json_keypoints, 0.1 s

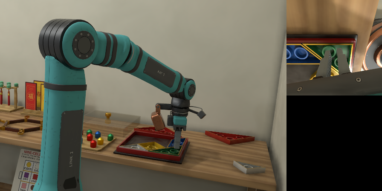R 596 -73 55, 0 1 -100, -85 -52 0, 14. Camera -536 -620 468, 83 53 -18, 54 -84 7
{"arm": {"points": [596.5, -74.1, 175.4, 611.1, -64.3, 55.4, 581.8, -82.4, 55.3]}}

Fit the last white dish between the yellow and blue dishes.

{"arm": {"points": [605.7, -118.4, 177.2, 621.9, -111.8, 57.3, 589.5, -123.4, 57.2]}}
